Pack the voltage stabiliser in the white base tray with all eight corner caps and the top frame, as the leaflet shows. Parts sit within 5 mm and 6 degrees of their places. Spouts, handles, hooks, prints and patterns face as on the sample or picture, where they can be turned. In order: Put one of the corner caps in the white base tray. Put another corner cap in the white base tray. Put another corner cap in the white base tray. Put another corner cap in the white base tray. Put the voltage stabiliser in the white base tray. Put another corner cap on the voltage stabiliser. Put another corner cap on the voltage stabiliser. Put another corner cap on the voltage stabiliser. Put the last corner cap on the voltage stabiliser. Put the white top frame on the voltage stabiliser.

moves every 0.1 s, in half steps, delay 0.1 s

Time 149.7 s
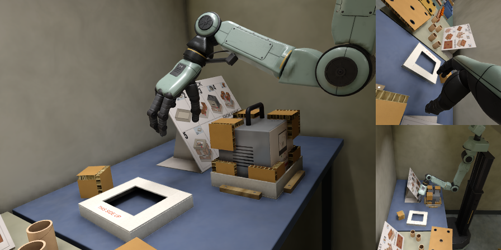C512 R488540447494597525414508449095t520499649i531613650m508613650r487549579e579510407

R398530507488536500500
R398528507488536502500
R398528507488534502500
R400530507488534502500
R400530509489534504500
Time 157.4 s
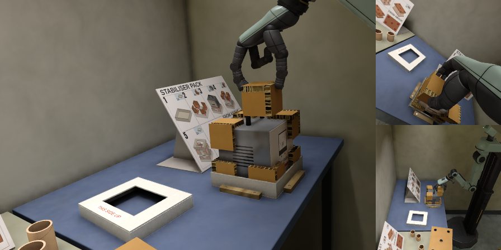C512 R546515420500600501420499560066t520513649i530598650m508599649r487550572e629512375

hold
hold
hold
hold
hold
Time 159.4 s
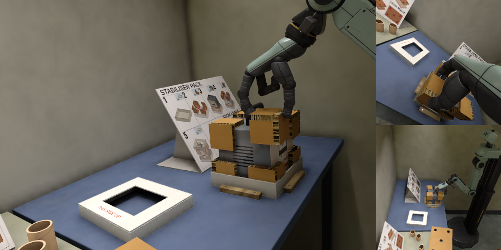C512 R548531420500600501420500560066t519513649i530598650m508599650r487550572e633529373

hold
hold
R498504513
R496508525
R496508525498502500500
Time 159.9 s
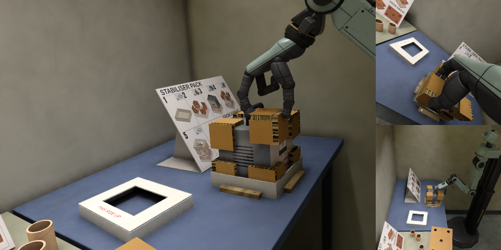C512 R548532421500600501420500560066t519513649i530598650m508599650r487550572e632528373

R499508518
R500506510
R500506502
R500504500
R500502500
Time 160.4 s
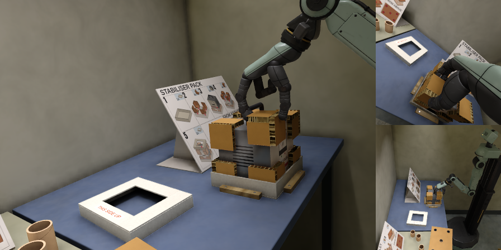C512 R547533425500600500421500561066t519513649i530598650m508599650r487550572e631528373

hold
Rt501505500
R500502500
R501510504
R502518510502500502500
R500524514
R500524514502502502500
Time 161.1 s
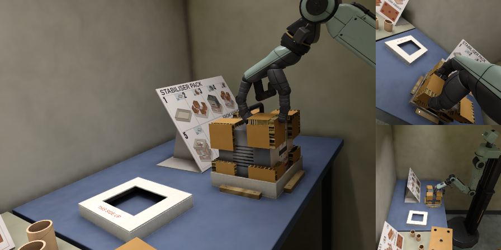C512 R547536426499600501421499561066t519513649i530599650m508599650r487550572e633528372

R500518512
R500510510500500502500
R499506508
hold
R498500502
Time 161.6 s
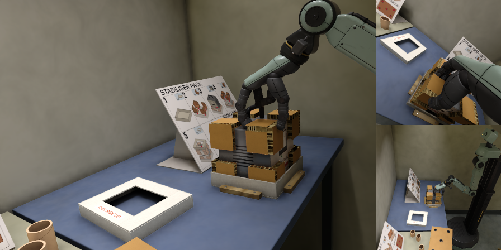C512 R547540429498600501421498561066t519513649i531598650m508598650r487550572e634528371

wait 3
Rt500502500i500499500m500499500
Rt500501500i500501500m499500500
Rt500499500m500501500
Ri500501500
Rt500499500i500501500m500502500
Rt500499500i500502500m500502500
Rt500495500i500506500m500505500
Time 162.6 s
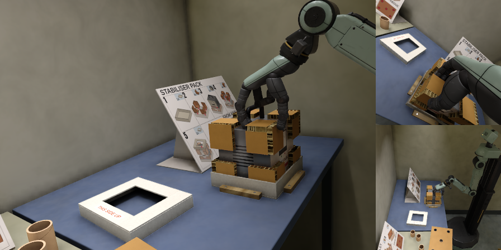C512 R547540429498600501421498561070t519511649i531600650m508600650r487550572e634528371

Rt500491500i500509500m500508500r500499504
Ri500508500m500509500r500499506
Ri500505500r500499506
hold
Rr500500502
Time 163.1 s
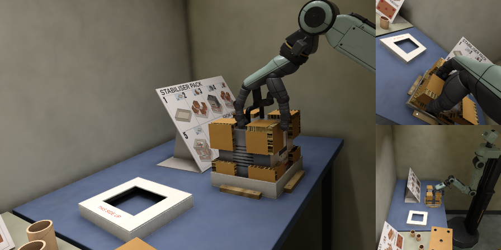C512 R547540429498600501421498561089t519502649i531610650m508610650r487548578e634528371

R500498500
hold
R500490500
R500474500
R500460500500500498500
R500448502497500494500
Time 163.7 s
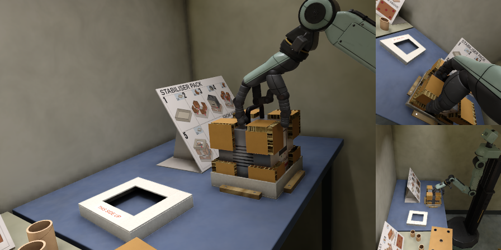C512 R547536429498600501421498561089t519501649i531610650m508610650r487548579e631528373

R498450502495498495500
R498464500495498495500
R500478500
R500488500498500498500
R500494500
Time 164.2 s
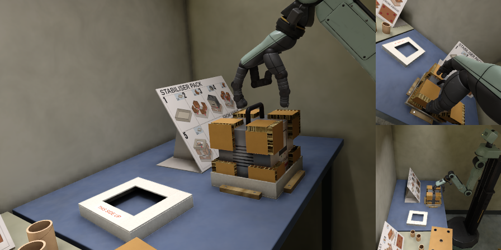C512 R547526429502600498420503561089t519501649i531610650m508610650r487548579e622528380

hold
hold
hold
R489502498498506500500t500502500i500497500m500496500
R475506496498512502500t500506500i500494500m500493500
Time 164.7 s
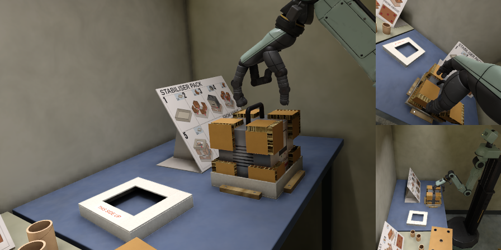C512 R546526429502600497422503562089t519502649i531609650m508610650r487548579e621528380

R457510495497520505500t500509500i500491500m500490500
R440514492495528505500t500509500i500496500m500495500
R432518491495534507500t500503500i500496500m500496500
R427518490495536509500t500503500i500497500m500498500
R429518490493536509500t500501500i500499500
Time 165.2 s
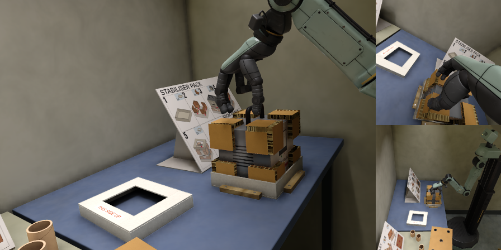C512 R529530427495600493441503581070t519511649i531600650m508600650r487548579e614527382

R431520489496536511500t500503500i500499500m500498500r500500497
R432520491498536511500t500501500m500499500r500500501
R436522493495536509500t500502500i500498500m500498500r500500501
R438524496495536509500t500500499i500499500m500501500
R441524498498536511500t500500499m500501500
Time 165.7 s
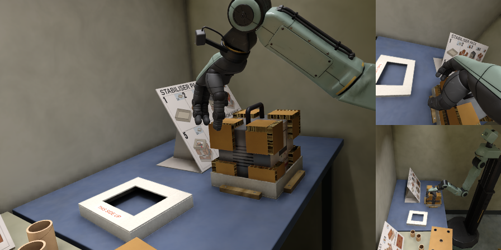C512 R510536425484598492473503596066t520514649i531599650m508598650r487548580e602525382

R445524499498536511500t500499500m500501500
R449528501497536509500
R454530502499538508500
R454530504499538508500
R457530507497536509500
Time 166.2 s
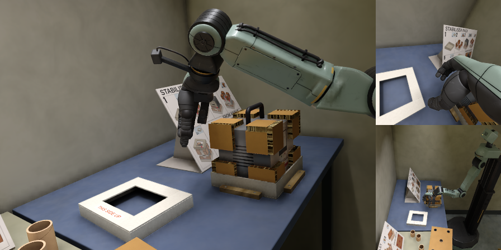C512 R497543425475597498505504600067t519513649i531599650m508599650r487548580e593522382

R461532509497536509500
R465534510499536508500
R465534510499536508500
R465534510499536508500
R465534510501536506500
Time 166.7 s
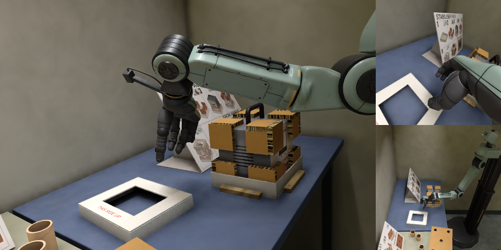C512 R485554429468594507542507590067t519513649i531599650m508599650r487548580e577514382

R465534510501536506500
R467534510501536508500
R473536507501530506500
R481536505499520504500
R490530504499512504500
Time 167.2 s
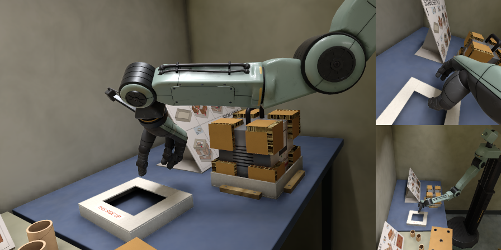C512 R477563431467593518566509575067t519513649i531599650m508599650r487548580e565505383

R498524502
R500516500500500500500
R500508500
R500502500
hold
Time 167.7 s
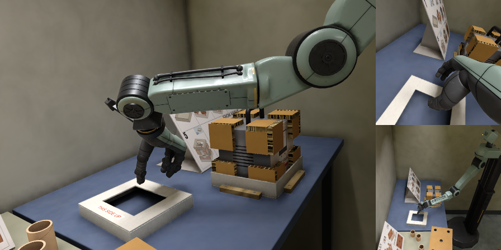C512 R476568432466592518568510573067t519513649i531599650m508599650r487548580e562503384

hold
hold
R502512500t500504500i500497500m500497500
R502524500t500507500i500493500m500493500
R502532500t500510500i500490500m500490500
R502536500t500503500i500499500m500499500
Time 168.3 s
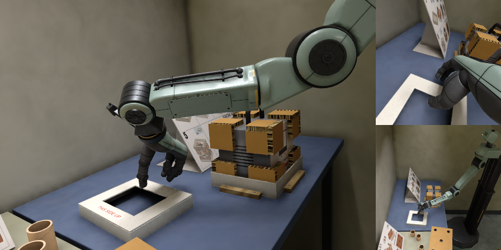C512 R476571432466592518568510573058t520517649i531594650m508594650r487548580e562503384

R500532500t500506499i500498499m500498499r500500497
R500522500t500501500i500497500m500497500r500500501
R500512500t500503500r500500501
R500508500t500502500i500499500m500499500r500500501
Rt500500501i500499500m500499500
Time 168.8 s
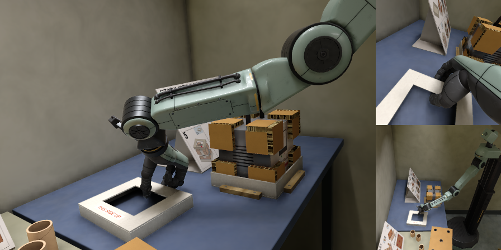C512 R477578432466592518568510573046t520523648i531588650m508589650r487548580e560501384

Rt500501500i500499500
Rt500504500i500497500m500497500r500500498
Rt500501500i501500500m500499500r500500501
Rt500501500i500498500m500499500r500500501
Rt500504500i500495500m500496500
Rt500505500
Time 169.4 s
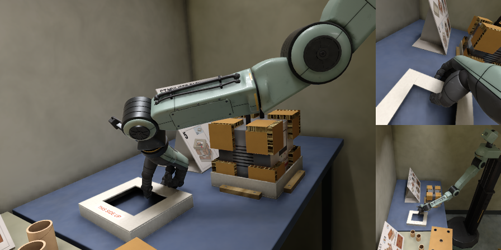C512 R477578432466592518568510573042t520525649i531586650m508587650r487548580e560501384

Rt500501500i500498500m500499500
Rt500504499r500500499
Rt500507498i499498499m500499499r500500496
R500496500m500498499
R500484502i500496499m500496499r500500496
R500466502r500500497
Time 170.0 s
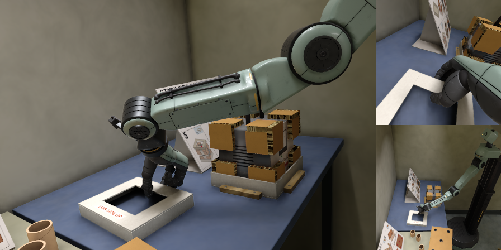C512 R477578432467592518568510573039t519527648i530585650m508586650r487548576e560501384

R502440502500498500500r500500497
R505418503500494500500t501506500r500501497
R510410509500488498500
R512406512498484498500
R517408515497480496500t502507499r500501498
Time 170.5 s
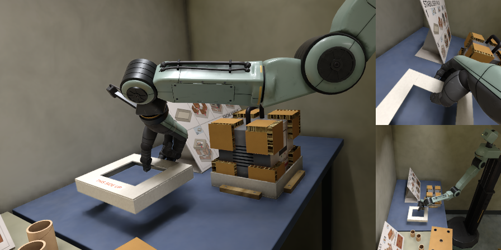C512 R478558433466593516563510577039t519527649i531584650m508585650r487549572e565506384

R522410521497474494500
R524418524497468494500
R527428526497464494500
R529436527497464492500
R527438526497464492500
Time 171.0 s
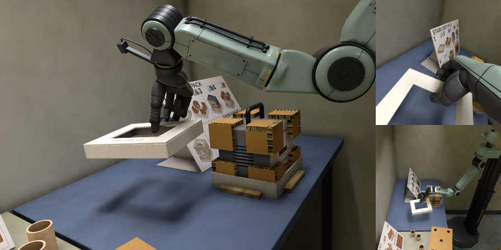C512 R486533439469595502536510593038t520527649i531584650m508585650r487550570e573511389

R527444526497464494500
R529448526499466494500
R533452525499466496500
R535456524499464496500
R537464526500464498500
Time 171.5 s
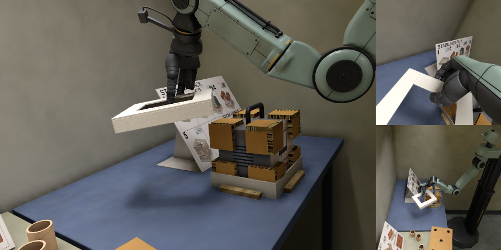C512 R493520445474596491506511599038t520527649i531584650m508585650r487550570e576512394

R539472526500464498500
R543480525500464500500
R545486525500464502500
R549492526498464502500
R551500526496464503500
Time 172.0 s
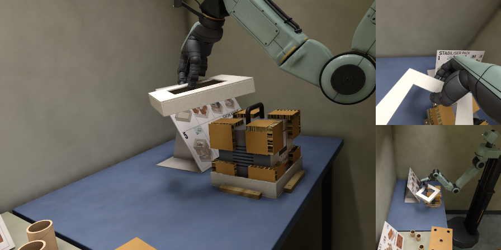C512 R505514452479596483471510595038t520527649i531584650m508585650r487550570e584514400

R553506525497464505500
R555514525497466507500
R557520527495466507500
R559524526495466507500
R557524527495466507500
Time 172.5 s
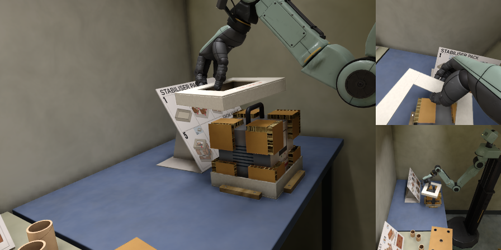C512 R522518459481594473437510577038t520527649i531584650m508585650r487550570e599519407

R557524525493466505500
R546528520495472505500
R531534515496480503500
R517532507496490501500
R506526501
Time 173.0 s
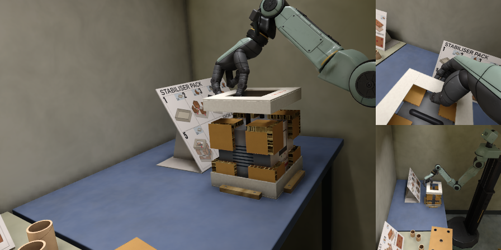C512 R533526464485592464421510560038t520527649i531584650m508585650r487550570e607520409

R502518500500500500500
R500510500
hold
R500500500
hold
hold
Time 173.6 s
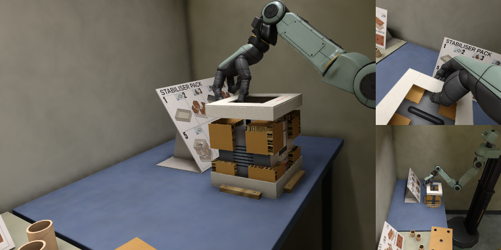C512 R534529464484592464421510560038t520527649i531584650m508585650r487550570e608521408

R501498496504500499500
R501496492508498499500
R500496488510498498500
R502498486510500500500
R503510491506500501500t500507499m500498500
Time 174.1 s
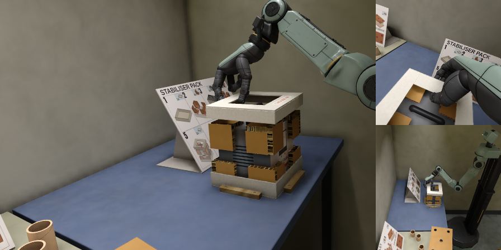C512 R534529462485594471421506560038t520527649i531584650m508585650r487550570e609522405

R502518500
R503514506
R505506507
R505506507498500502500
R503508504495500505500
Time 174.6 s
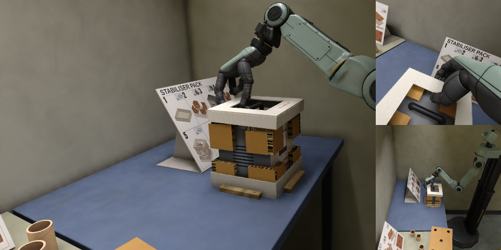C512 R535532463484594471420505560039t520527649i531584650m508585650r487550570e611523403

R498506502494500503500
R495504505496500503500
R493502505
R492502503498500498500
R494508503495500495500
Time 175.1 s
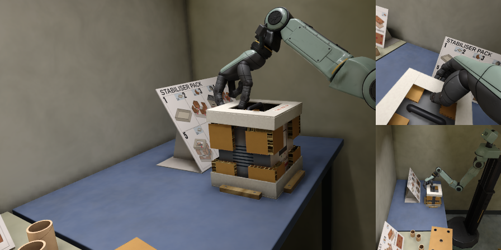C512 R533533464482593468420506560039t520527649i531584650m508585650r487550570e610522404

R496514503495500493500
R498512502497500494500
R500508500497498496500
hold
hold
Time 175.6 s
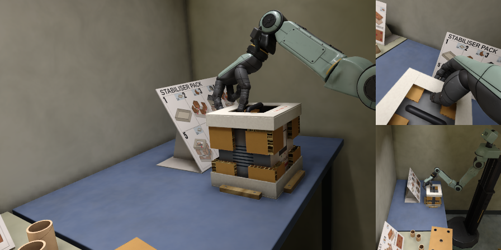C512 R533536464487593464420511559038t520527649i531584650m508585650r487550570e609521406

hold
R500510500
R500520500
R500520500
R500516500
R500512500
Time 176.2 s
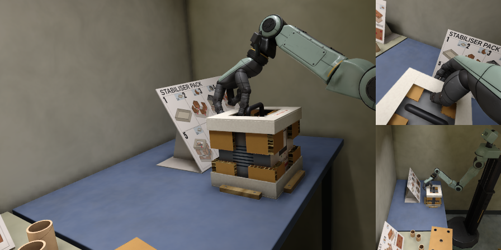C512 R533539464487593464420511559038t520527649i531584650m508585650r487550570e610522405

R500506500
R500502500
hold
hold
Rt500503500i500498500m500498500
Rt499500500i500499500m500499500
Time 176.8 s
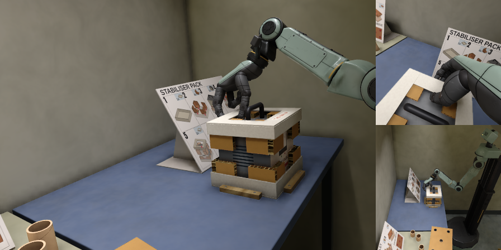C512 R533541464487593465420511559039t520527649i531584650m508585650r487550570e610522404

Rt500499500i500501500m500501500
hold
Rt500499500i500501500m500502500
Rt500499500i500502500m500502500
Rt500494500i500505500m500505500
Rt500490500i500508500m500507500r500499505
Rt499486499i500510500m500510500r500499506
